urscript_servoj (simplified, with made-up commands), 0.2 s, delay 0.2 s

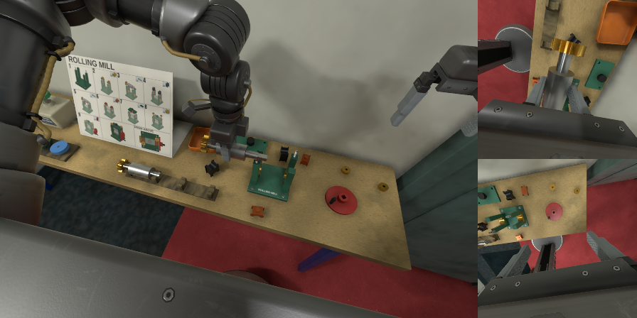R joints 139 36 -117 115 -78 37 164, 455 -269 1227, 0 0 -100, 0 -100 0, 110. L joints 112 16 -108 117 -70 14 96, 447 111 1060, -1 0 -100, 100 -7 -1, 43. Torso joints 797. Base. Head 12 54. Camera 124 15 1483, 57 12 -81, 21 -98 0
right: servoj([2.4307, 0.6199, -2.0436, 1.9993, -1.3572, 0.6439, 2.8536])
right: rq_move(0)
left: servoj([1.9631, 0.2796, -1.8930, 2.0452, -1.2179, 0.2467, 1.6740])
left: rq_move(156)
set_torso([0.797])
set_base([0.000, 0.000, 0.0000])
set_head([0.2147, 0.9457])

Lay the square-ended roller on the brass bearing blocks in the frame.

right: servoj([2.4282, 0.6223, -2.0420, 2.0061, -1.3540, 0.6398, 2.8603])
left: servoj([1.9436, 0.0285, -1.8786, 1.7183, -1.2225, 0.3252, 1.6154])
left: rq_move(179)
set_torso([0.799])
set_base([0.000, 0.000, 0.0006])
